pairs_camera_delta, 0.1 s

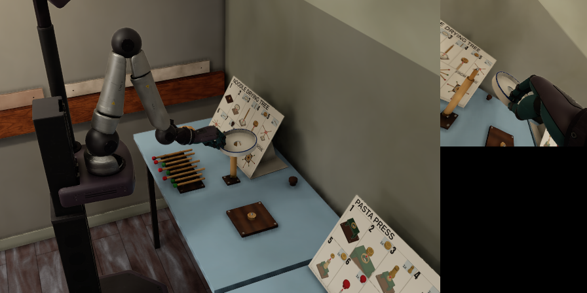R -4 -3 1957, 52 58 63, 78 -63 -6, 0, tips 15 42 123, 22 54 125, 6 53 125, -10 43 56, -22 42 51. Base. Camera 2115, 0 -83 -55

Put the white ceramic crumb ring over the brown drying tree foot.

position x=+20 y=+64 z=-9 rotation rx=-0.1 ry=+6.2 rz=+3.6 grip=+1 thumb thumb_x=+3 thumb_y=+35 thumb_z=-20 index index_x=-3 index_y=-19 index_z=-10 middle middle_x=-1 middle_y=-19 middle_z=-11 ring ring_x=+0 ring_y=+0 ring_z=+0 little little_x=+1 little_y=+0 little_z=+0 | base forward=+0 left=+0 turn_left=+0.0
